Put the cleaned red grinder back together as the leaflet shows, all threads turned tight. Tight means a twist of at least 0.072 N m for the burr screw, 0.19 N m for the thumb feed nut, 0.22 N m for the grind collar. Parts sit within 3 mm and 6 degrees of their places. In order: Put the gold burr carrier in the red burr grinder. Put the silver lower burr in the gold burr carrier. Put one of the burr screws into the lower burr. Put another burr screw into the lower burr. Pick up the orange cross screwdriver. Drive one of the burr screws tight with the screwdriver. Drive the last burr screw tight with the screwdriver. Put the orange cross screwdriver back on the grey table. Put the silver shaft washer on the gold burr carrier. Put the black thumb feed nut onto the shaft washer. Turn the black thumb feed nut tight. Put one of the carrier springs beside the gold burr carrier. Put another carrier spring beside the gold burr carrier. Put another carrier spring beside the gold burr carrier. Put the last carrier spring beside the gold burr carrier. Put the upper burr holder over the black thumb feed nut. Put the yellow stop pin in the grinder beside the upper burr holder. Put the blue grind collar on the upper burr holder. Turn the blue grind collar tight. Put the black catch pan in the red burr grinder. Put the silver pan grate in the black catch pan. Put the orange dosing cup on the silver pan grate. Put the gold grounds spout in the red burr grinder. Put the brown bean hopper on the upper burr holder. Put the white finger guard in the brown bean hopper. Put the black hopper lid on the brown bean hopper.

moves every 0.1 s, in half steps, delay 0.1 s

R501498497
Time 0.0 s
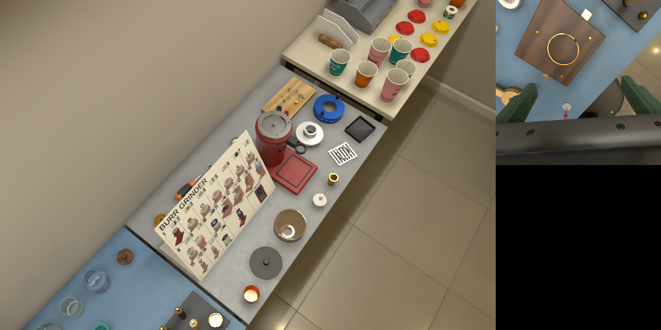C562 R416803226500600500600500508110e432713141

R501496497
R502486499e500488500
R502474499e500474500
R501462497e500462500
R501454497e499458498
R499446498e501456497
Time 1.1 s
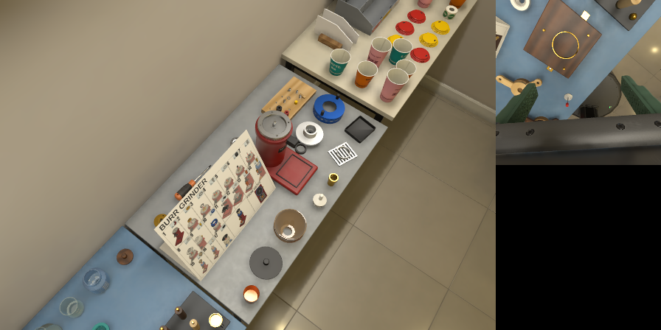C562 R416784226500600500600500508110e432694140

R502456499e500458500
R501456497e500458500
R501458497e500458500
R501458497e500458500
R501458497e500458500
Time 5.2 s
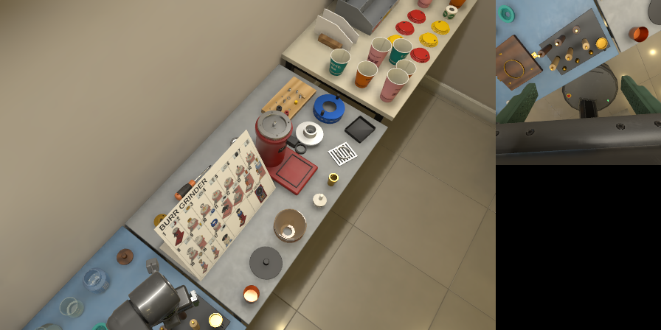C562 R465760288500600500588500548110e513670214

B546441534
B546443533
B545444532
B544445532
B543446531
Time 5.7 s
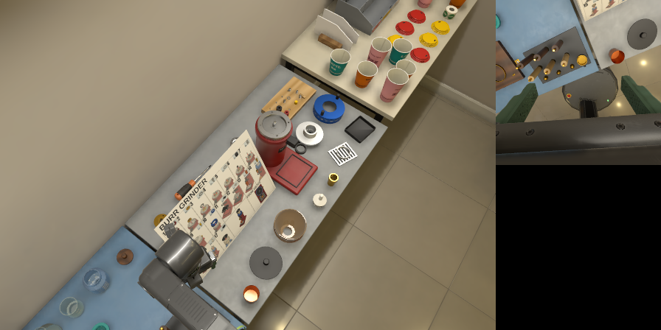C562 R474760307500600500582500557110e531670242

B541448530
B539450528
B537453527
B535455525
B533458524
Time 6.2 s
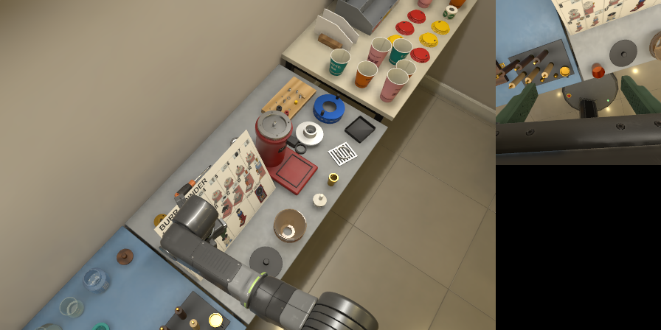C562 R480760328500600500575500566110e544670267

B530461522
B527465520
B525468518
B522471516
B519475514
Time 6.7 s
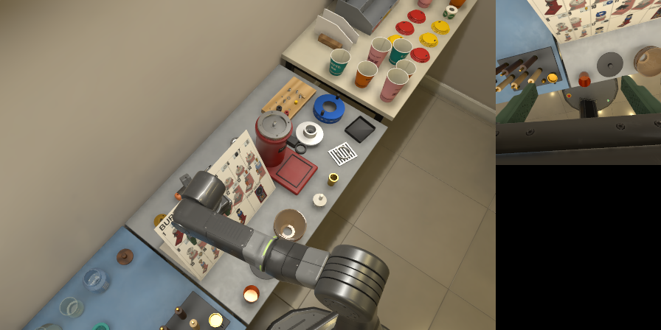C562 R483760341500600500570500571110e551670286

B516479512
B514483510
B510486508
B507490505
B504495503
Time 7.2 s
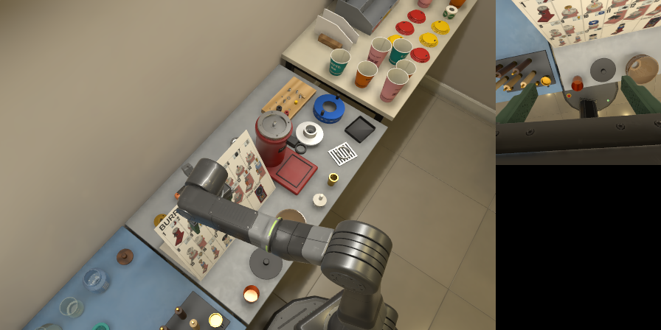C562 R484760347500600500568500573110e554670294

hold
hold
hold
hold
hold
B506497503
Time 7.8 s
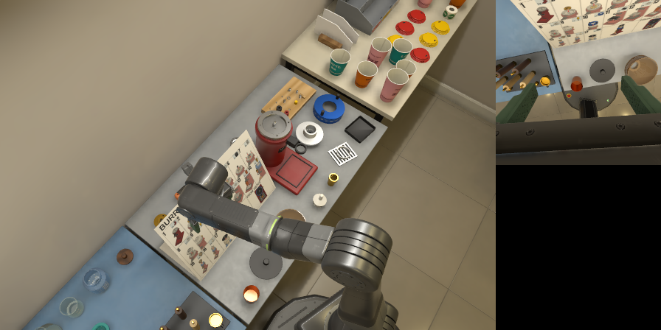C562 R484760347500600500568500573110e554670295

B516491509
B529484516
B540478521
B549474526
B553472529
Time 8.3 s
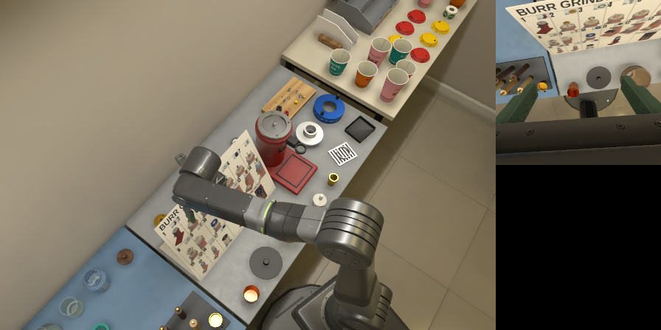C562 R477760358500600500563500577110e550670311

B555471529
B553472528
B548474526
B540478522
B530484516
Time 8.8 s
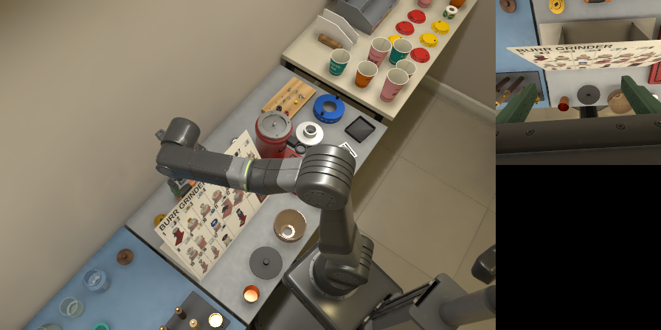C562 R464760377500600500555500584110e542670336

B518491510
hold
hold
hold
hold
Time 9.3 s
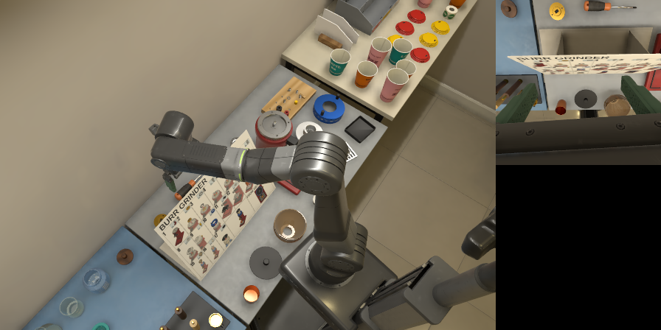C562 R462760378500600500554500584110e541670340

hold
hold
hold
R496480502501488502460
R484468504502474504460
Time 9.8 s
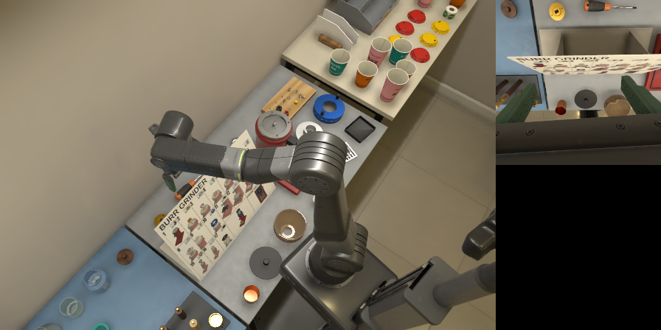C562 R462759379500600500551500586110e540670340

R461502511504454507460
R438552519504438512460
R431590523502426512463
R436608520501422515500
R444616514499420516500
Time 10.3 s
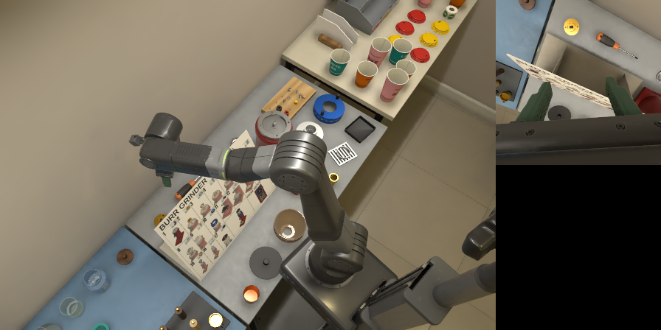C562 R447773383490600499496501600070e527676344

R451616510497420515500
R456616507497422515500
R462618504494422514500
R464620501491424514500
R467622497490424512500
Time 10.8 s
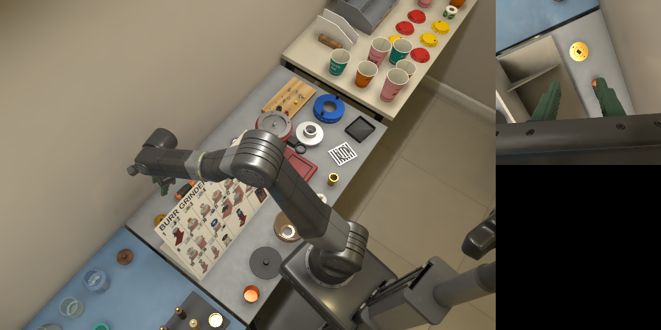C562 R434805384484597484431501572046e508692354

R471624493491428509500
R478624489490432507500
R486616487489442506500
R493602488491454505500
R499576489495470503500
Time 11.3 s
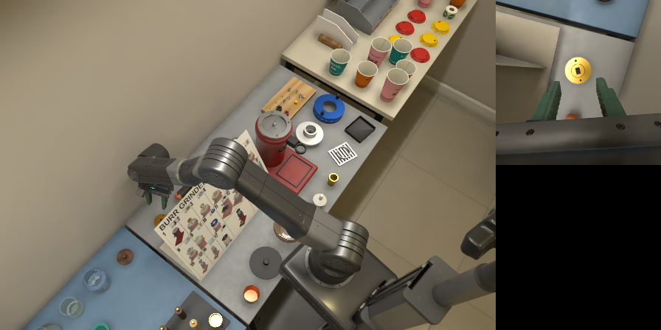C562 R429839381494594467402500520046e490717363

R502550490498484501500
R502522495
hold
R503498501
hold
hold
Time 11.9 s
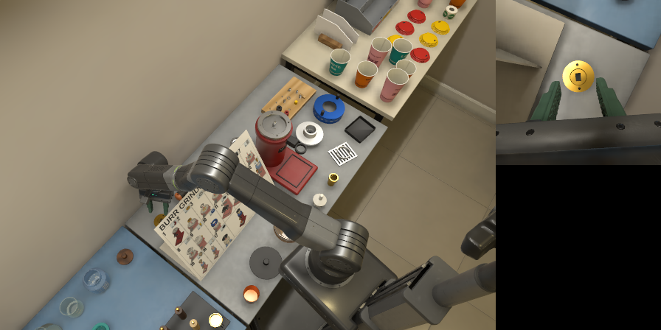C562 R428844381495594466401500516046e487722363

hold
R503496501
R504496500
R504496500
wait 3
R504516503
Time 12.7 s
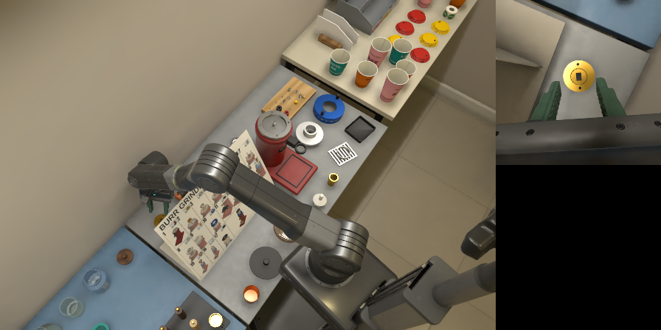C562 R429843381495594467401500516046e487722363

R503532505498498501500
R504542503
R503542496
R502542490
R500542487
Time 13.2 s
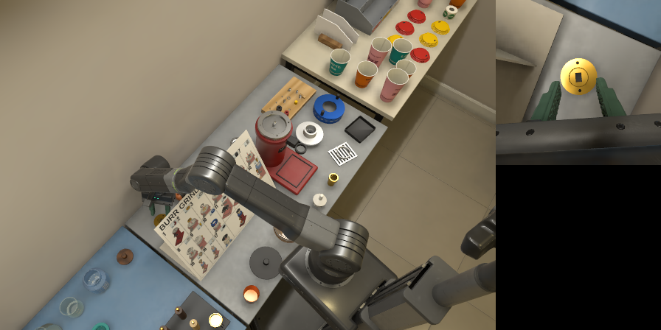C562 R429855380495594466401500515046e484729365

R500534487
R502526490
R502512495
hold
hold
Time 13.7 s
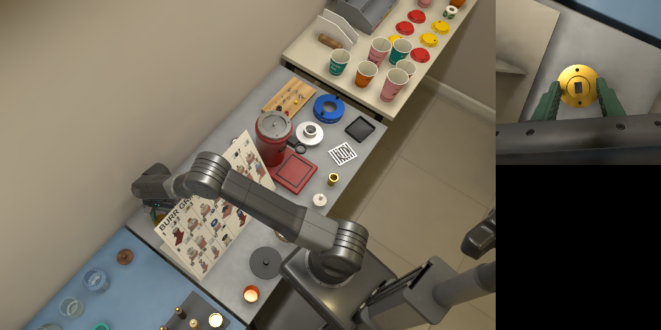C562 R428860378495594466401500515046e482733364

R503498501500500500460
R503498501500500500460
R503498501500500500460
R502498499
hold
R502498499501500502470
hold
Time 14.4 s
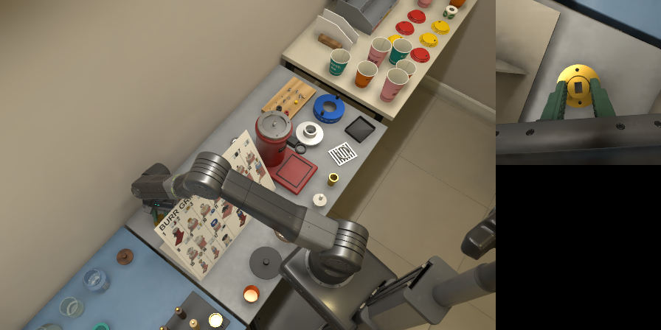C562 R428860378494594466401500515030e482733364

hold
hold
R502498499500500500500
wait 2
R503476501
R504448503
R505414509500502500500
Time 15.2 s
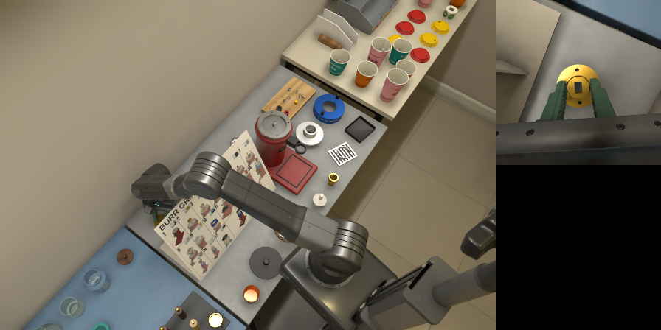C562 R429857378495594466401500515030e483730364

R507390514500504500500
R515374519500506500500
R522370525500508500500
R529370530500508500500
R536372533498508501500
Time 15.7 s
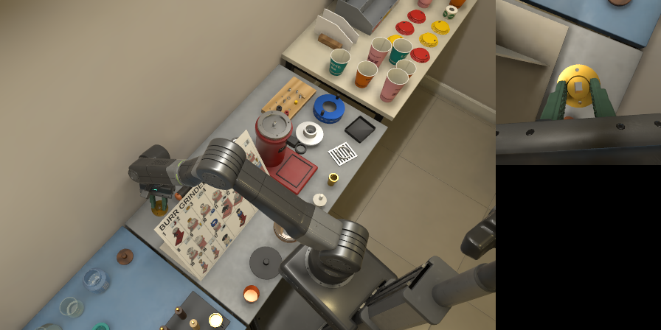C562 R433824384493594467402500521030e496708363

R545376538498510501500
R552382543500510500500
R561388547500510500500
R568394552500510500500
R577404557499510498500
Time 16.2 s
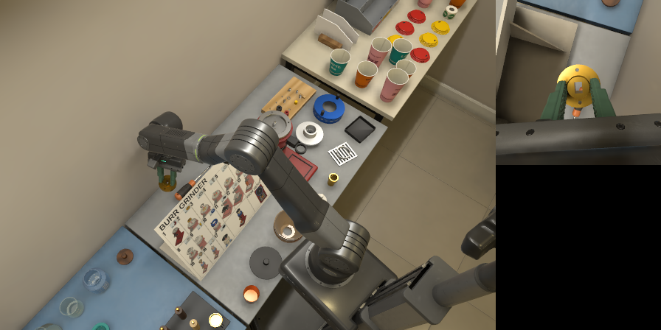C562 R447794396489594467405499530030e515690364

R583412560499510498500
R592422563500510500500
R597430564500512500500
R602440566500512500500
R606452569500510500500
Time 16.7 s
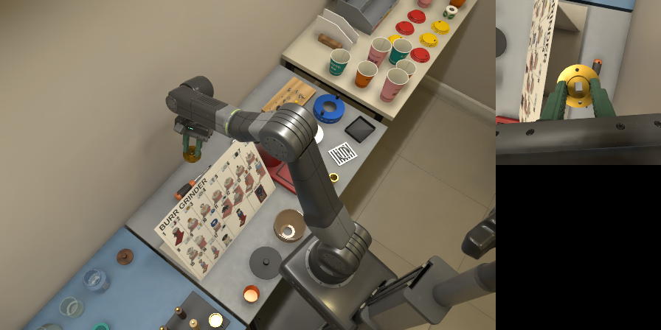C562 R468775411486594468408499539030e533679366

R608462572500510500500
R610470571500512500500
R612480572500512500500
R614490571499512498500
R616500570499510498500
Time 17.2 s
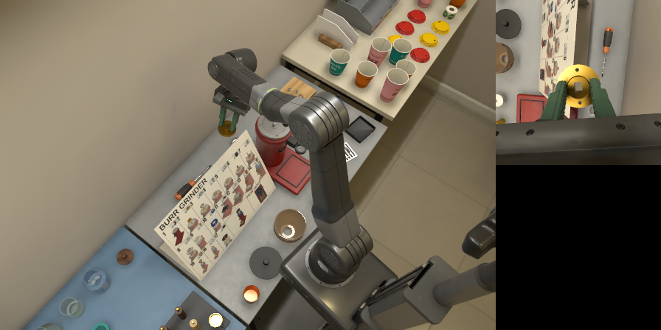C562 R497767430482594470412499548030e547676372

R613508569502510499500
R612520568502510499500
R609532565500510500500
R594548555500510500500
R574558542502508499500
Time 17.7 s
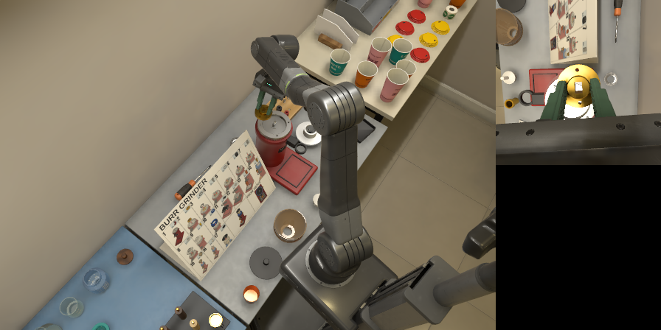C562 R526773448480594471418499557030e556679383

R542556523502506499500
R514544506
R501524497
R500506496
hold
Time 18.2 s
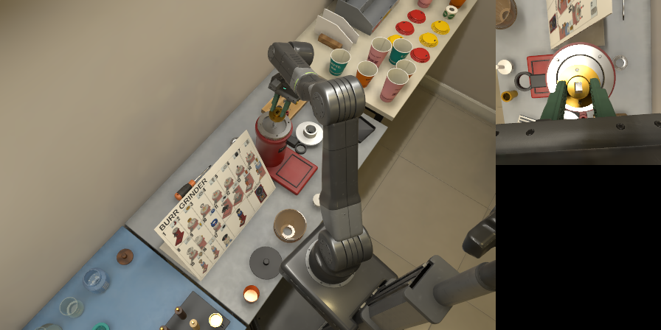C562 R534785453479594473420499559030e557683388

hold
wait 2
R498496496
R495498496
hold
hold
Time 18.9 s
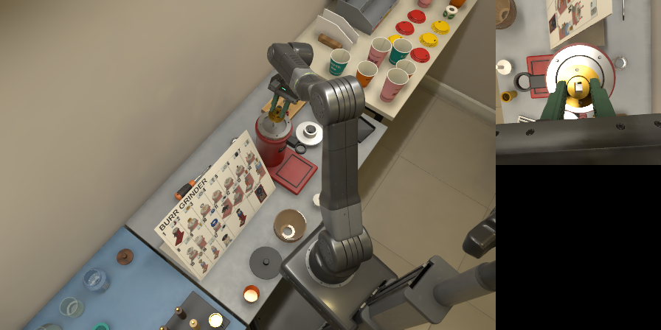C562 R534785452479594473420499559030e557683388

R501496497
hold
R500502496
R498514496502502499500
R497522495
R499520494502500499500
R500514496502500499500
